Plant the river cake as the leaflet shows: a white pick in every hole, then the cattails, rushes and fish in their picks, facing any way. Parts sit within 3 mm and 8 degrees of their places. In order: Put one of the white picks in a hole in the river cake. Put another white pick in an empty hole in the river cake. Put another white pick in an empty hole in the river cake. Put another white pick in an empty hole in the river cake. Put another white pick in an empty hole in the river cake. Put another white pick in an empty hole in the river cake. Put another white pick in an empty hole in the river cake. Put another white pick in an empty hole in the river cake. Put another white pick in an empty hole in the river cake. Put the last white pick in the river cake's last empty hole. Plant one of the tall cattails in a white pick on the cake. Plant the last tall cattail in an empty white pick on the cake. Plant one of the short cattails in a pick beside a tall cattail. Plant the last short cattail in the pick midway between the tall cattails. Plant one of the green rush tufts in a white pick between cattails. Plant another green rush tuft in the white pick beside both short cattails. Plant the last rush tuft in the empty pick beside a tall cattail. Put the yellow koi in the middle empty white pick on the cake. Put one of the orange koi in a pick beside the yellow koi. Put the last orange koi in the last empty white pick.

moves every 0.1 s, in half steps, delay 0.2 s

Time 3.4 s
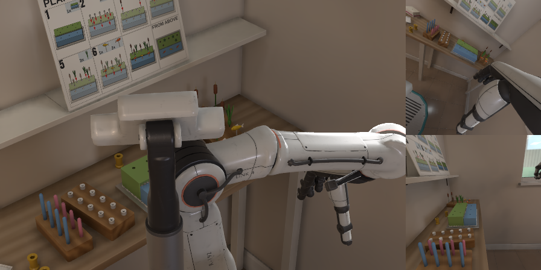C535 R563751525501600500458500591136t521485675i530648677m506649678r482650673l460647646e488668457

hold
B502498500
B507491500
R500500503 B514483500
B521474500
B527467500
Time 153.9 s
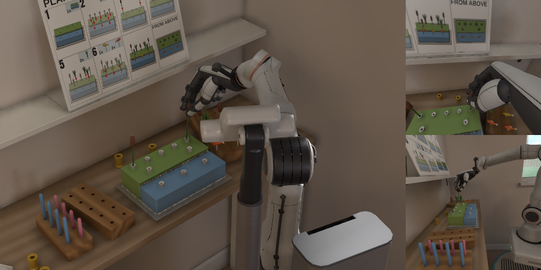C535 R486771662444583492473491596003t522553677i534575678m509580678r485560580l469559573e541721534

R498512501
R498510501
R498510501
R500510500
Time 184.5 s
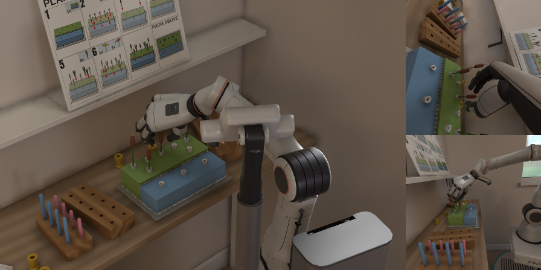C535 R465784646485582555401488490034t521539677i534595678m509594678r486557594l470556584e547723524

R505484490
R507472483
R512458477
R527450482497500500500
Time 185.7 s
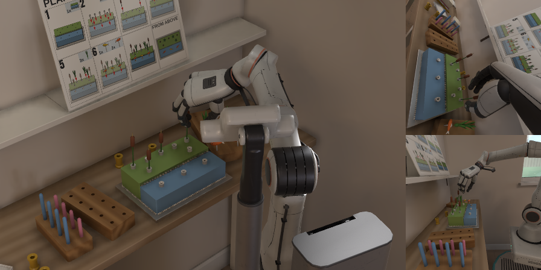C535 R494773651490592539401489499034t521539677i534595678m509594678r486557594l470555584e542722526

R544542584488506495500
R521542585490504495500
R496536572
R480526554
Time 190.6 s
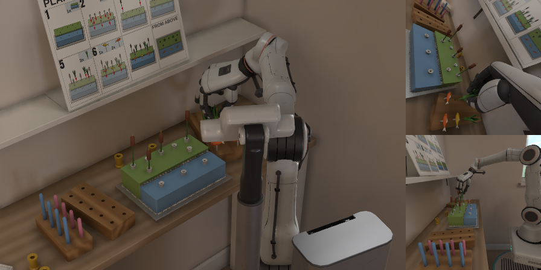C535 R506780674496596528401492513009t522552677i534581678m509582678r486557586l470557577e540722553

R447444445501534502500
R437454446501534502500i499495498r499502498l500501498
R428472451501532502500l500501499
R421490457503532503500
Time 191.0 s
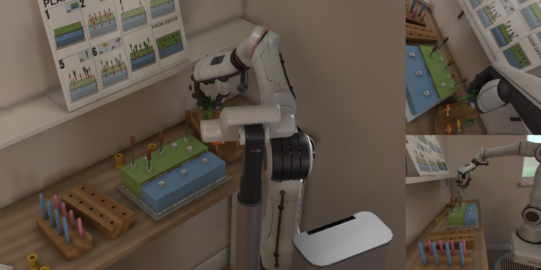C535 R499765662501596528408490537008t522552676i534581678m508582678r486558581l469558573e541721535

R421520473503530503500r500502499
R424544489503526503500
R442552503503516503500
R464544510501508502500
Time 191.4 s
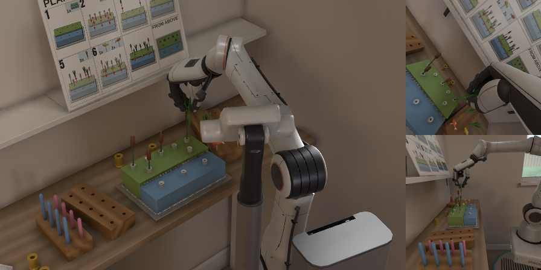C535 R484763653507596528419489558008t522552676i534581678m508582678r486560580l469559572e546722526

R482530510
R492520507t500508498i499496499
R497508503t500509497
Rt500506498i499497499m500497499
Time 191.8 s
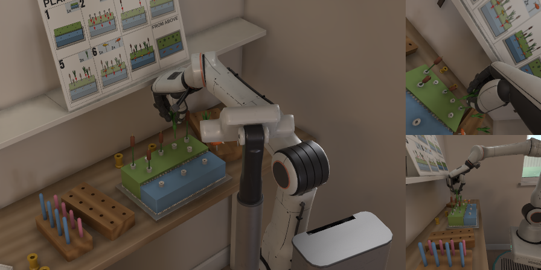C535 R474772655509596528425488565008t522552676i534581678m508582678r486561580l469559572e547722529

R502500499501500502500
hold
hold
hold
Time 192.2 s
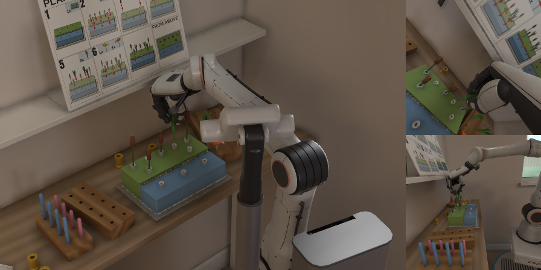C535 R474773655509595528425487565009t521551676i533581678m508582678r486561580l469559572e547722529

R503502500497500503500
R506506498495500504500
R506508498497500505500
R506508498497500505500
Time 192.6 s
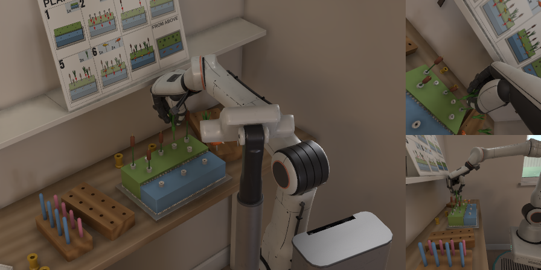C535 R474774655508596528425487565009t521551676i533581678m508582678r486561580l469559572e546722529

R507508496495500507500
R504510499495500504500
R501510502
R501510504
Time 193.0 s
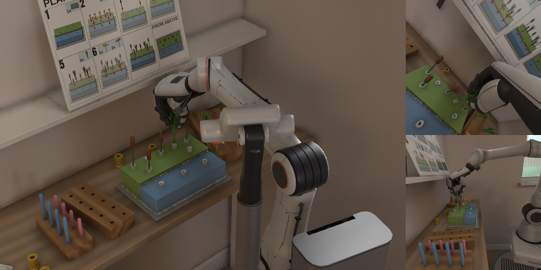C535 R475776654504597525425486565009t521551676i533581678m508582678r486561580l469559572e546722528

R501510504
R501510502
R500510500499500498500
R500508500
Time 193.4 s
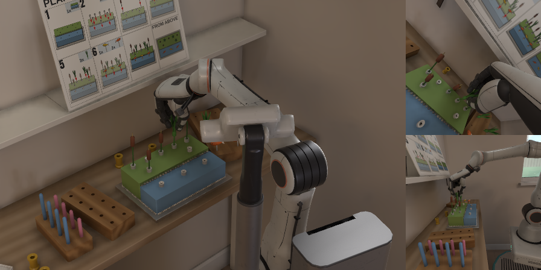C535 R475778655503597524425486565009t521551676i533581678m508582678r486561580l469559572e546722529

R498510501
R498510501
R500510500
R500510500
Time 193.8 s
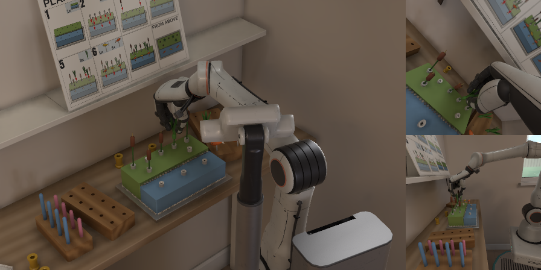C535 R474781655504597523425487565009t521551676i533581678m508582678r486561580l469559572e545722530

R500512500
R500512500499500498500m500496498
R500508500
hold
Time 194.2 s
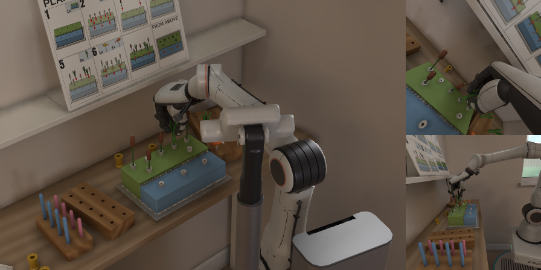C535 R474783655504597523425488565009t521551676i533581678m508582678r486561580l469559572e545722530

hold
Rt500504499i500499500m500498499
Rt500501500m500499500
Rt500499500i500501500m500501500
Rt500498500i500502500m500502500
Rt500498500i500503500m500502500
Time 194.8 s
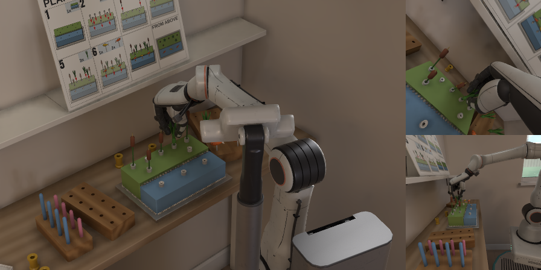C535 R474784655505597523425488565009t521551676i534581678m509582678r486561580l469559572e545722530

Rt500497500i500503500m500503500
Rt500493500i500508500m500507500r500499502l501498503
Rt500490500i500510500m500510500r500495505l501497504
Rr500497508l501497508
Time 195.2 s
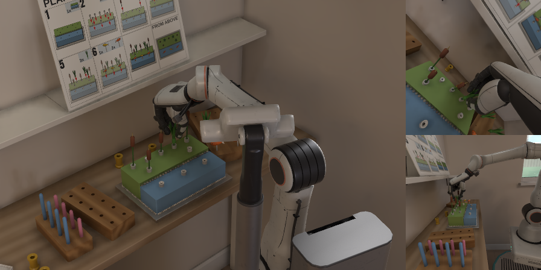C535 R474784655505597523425488565015t521548676i534584678m509584678r486561580l469559572e545722530

Rr500499505l500500505
Rr500500503l500499504
Rr500500503l500500502
Rl501500502
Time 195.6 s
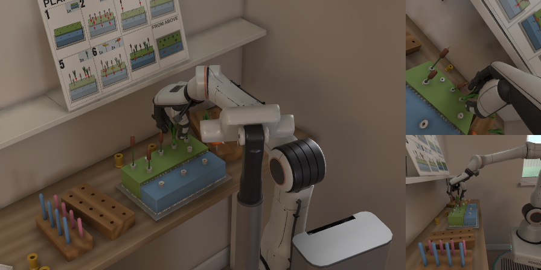C535 R474784655505597523425488565034t521539676i534594678m509594678r486557587l469556579e545722530

Rr500500503l501500502
R502498499r500500503l501500503
Rr500500503
R502496499l500500502
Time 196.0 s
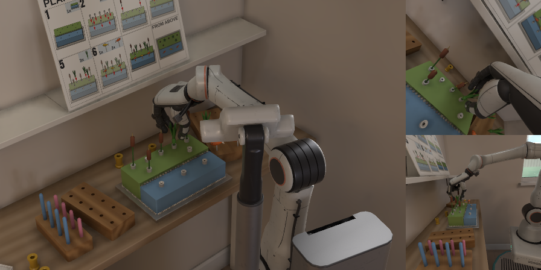C535 R474784655505597523425488565034t521538676i534594678m509594678r486557591l470556583e545722530

hold
R503490500501500502500r500500501
R503480500504500505500
R503466497508500506500
R506452492509500508500
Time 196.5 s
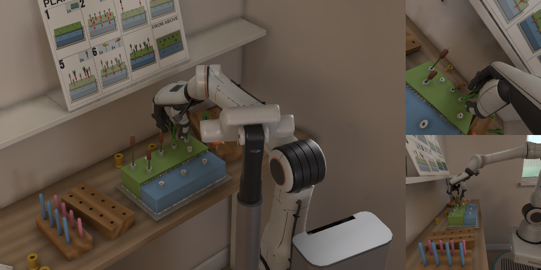C535 R474783655504597523425488565034t521538676i534594678m509594678r486557593l469556585e545722530

R520444483508498509500
R548444469501496507500
R572462464494496502500
R589492478489496499500
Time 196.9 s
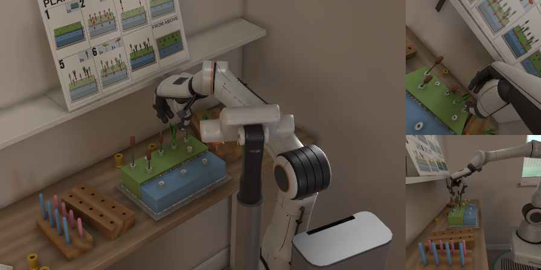C535 R476774654499596529426480564034t521538676i534594678m509594678r486557594l469556585e548723524

R595520505486494499500
R590536533484492500500
R581544557484492500500
R570544575483494499500
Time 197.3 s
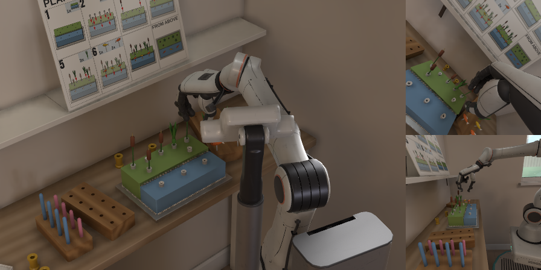C535 R493771649496597524424482562035t521538676i534594678m509594678r486557594l470556585e545724517

R558540585483494499500
R549534593486494499500
R539528601489494499500
R530520601492496499500
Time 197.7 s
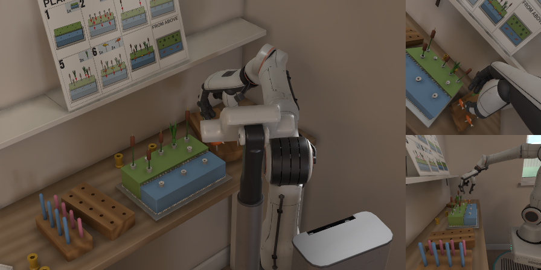C535 R508780664495599512420488559035t521538676i534594678m509594678r486557594l470556585e540721537

R521516598494496500500
R513510582498498501500
R507508566500500500500
R500504543
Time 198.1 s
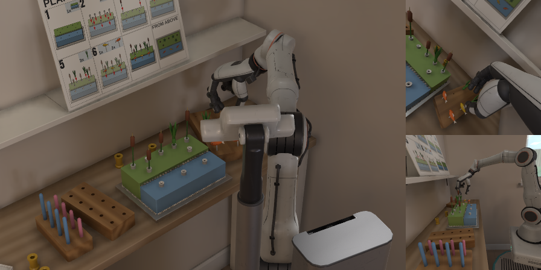C535 R515785685494600504417493556035t521538676i534594678m509594678r486557594l470556585e542725565

R498502525
R498500510
hold
hold
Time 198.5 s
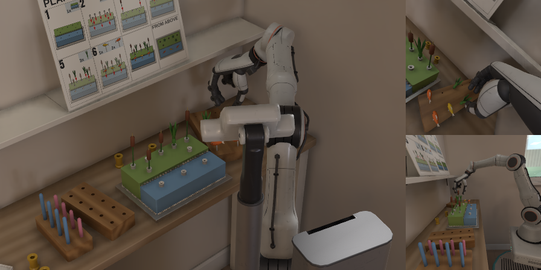C535 R515786696494600502417494556035t521538676i534594678m509594678r486557594l470556585e543729577

hold
hold
hold
R500496497
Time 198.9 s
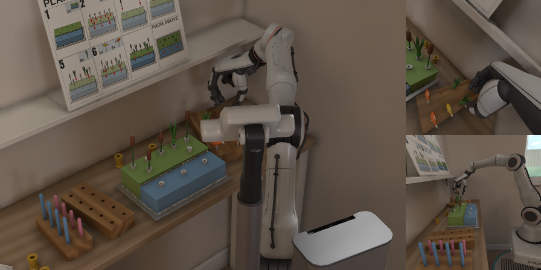C535 R515786696494600504417493556035t521538676i534594678m509594678r486557594l470556585e543729577

hold
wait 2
R502516496
R502534493
R503542495
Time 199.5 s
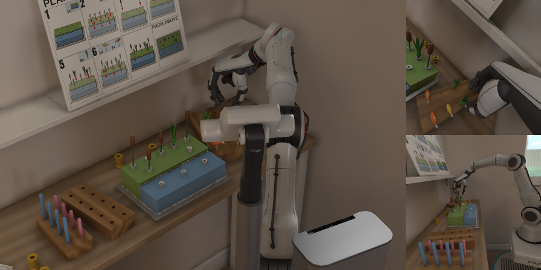C535 R515786696494600504417493556035t521538676i534594678m509594678r486557594l470556585e542729577

R502538496
R500530497
R500520497
hold
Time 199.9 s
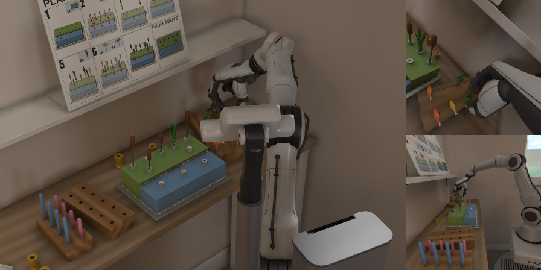C535 R515794696494600504417493556035t521538676i534594678m509594678r486557594l470556585e543729576

hold
hold
Rt500505500i500495500m500495500
hold
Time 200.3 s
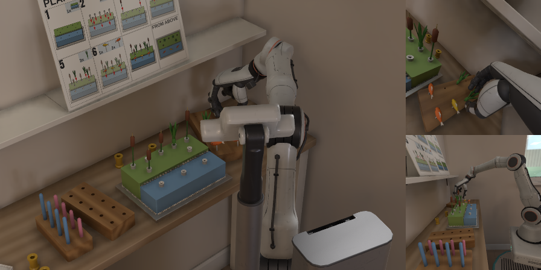C535 R515797696494600504417493556035t521538676i534594678m509594678r486557594l470556585e543729576

Ri500495500m500495500
Rt500504500i500494500m500495500
Rt500504500m500495500
Rt500504500i500494500m500495500
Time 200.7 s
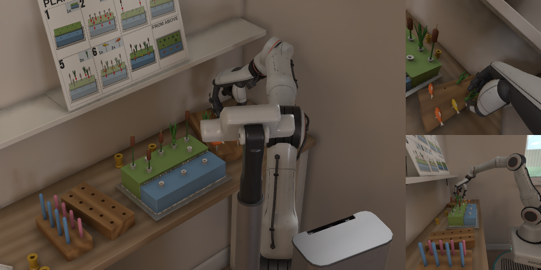C535 R515797696494600504417493556024t521543676i534589678m509589678r486557594l470556585e543729576

Rt500504500i500494500m500495500
Rt500504500i500494500m500495500
Rt500504500i500494500m500495500
Rt500501500i500498500m501500500
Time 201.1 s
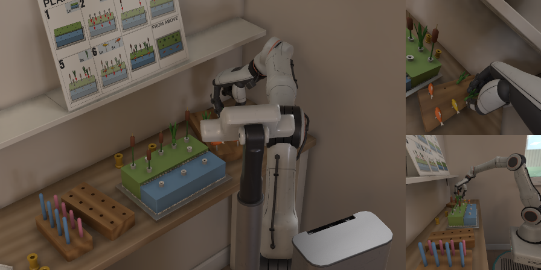C535 R515797696494600504417493556012t521548677i534581678m509582678r486557594l470556585e543729576

Rt500504499i499498499m500499499r500500499l501500499
Rt501509497i499497498m500498498r500500496l501500496
Rt501511497i499495498m499495498
Rt501509497r500500496l501501496
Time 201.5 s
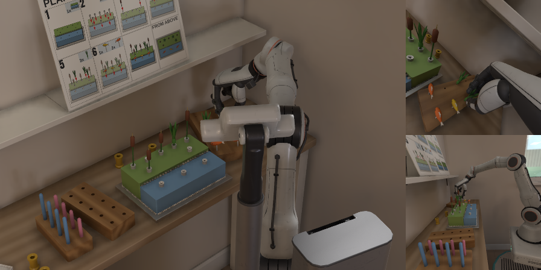C535 R515797696494600504417493556010t521549677i534579679m509581678r486557593l470556584e543729576

Rt501509497i499494498m500495498r500500496l501501496
Rr500500496
R500492497r500501496l500501497
R500480497r500501496l500501497
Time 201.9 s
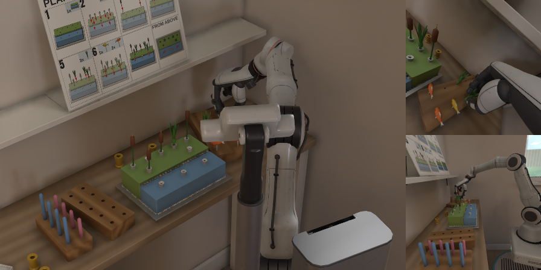C535 R515797696494600504417493556008t521550676i534579678m509581678r486557587l470557579e543729576

R500464500
R502454499r499501496l500501497
R497454487503502503500
R490462464505504509500
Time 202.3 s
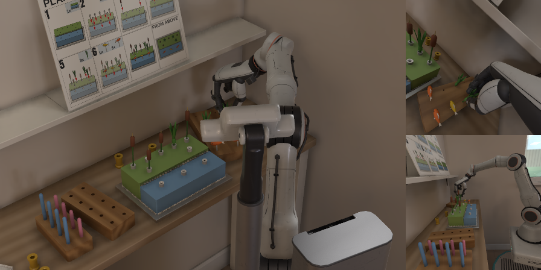C535 R515792696494600504417493556008t522550676i534578678m509580678r486558583l470558575e543729576

R480466440506504513500r500502498l500501498
R471466424508504512500
R465464414506504510500
R464462407505504509500
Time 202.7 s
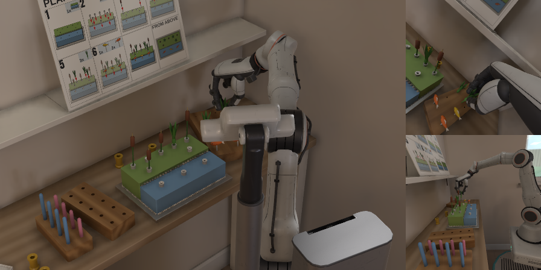C535 R512784687488599508420485558008t522550676i534578678m509580678r486559580l469559573e542725567

R467464410505504506500
R467466407505502506500
R461472409504502505500
R451476413503502503500
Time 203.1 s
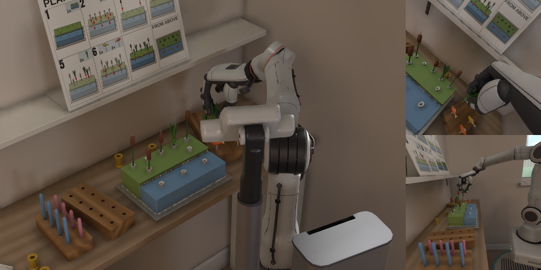C535 R504776668482597514423477560008t522550676i534578678m509580678r486560580l469560572e540721543

R439482423500502500500
R427486434499502498500
R416490446497504497500
R413494454497504497500
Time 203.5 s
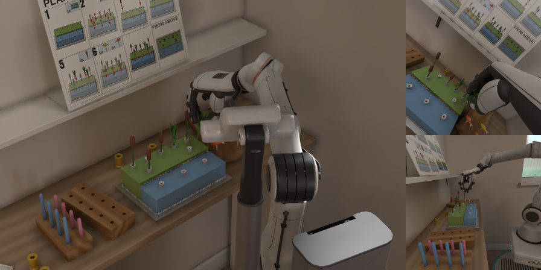C535 R492772650481597517425474561008t522550676i534578678m509580678r486560580l469560572e541723522

R408498461497502497500
R407500469497502497500
R409506481497502497500
R423510493496502498500
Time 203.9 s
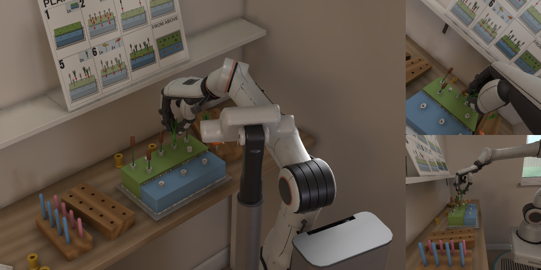C535 R473771640485598516426478563008t522550676i534578678m509580678r486560580l469560572e549725517

R443512502496502498500
R460508506
R477506504
hold
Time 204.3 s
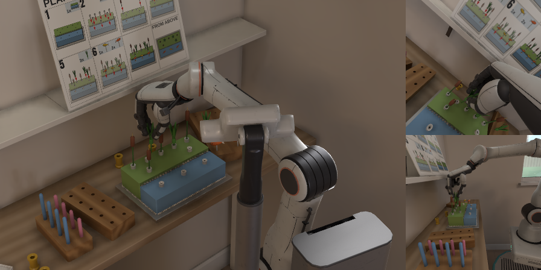C535 R458773638488598513426482565008t522550676i534578678m509580678r486560580l469560572e550723525

hold
hold
hold
hold
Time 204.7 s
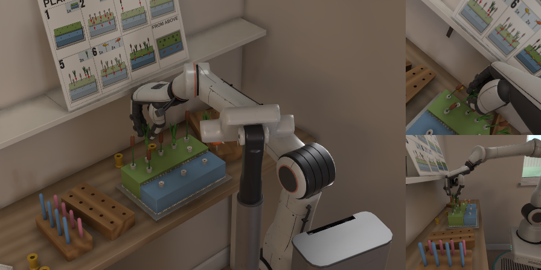C535 R456774638488598514426482565008t522550676i534578678m509580678r486560580l469560572e549723527

hold
R504500502
hold
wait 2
R502500499497500500500
